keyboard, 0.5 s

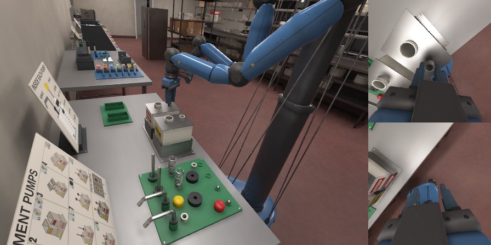R 64 365 1117, -16 99 4, 21 -1 98, 54. L -37 407 882, 0 100 0, 51 0 86, 26. Base. Camera 589, 5 52 85, 100 -9 0

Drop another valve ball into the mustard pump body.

L> d5 r21 s15 q3 z8
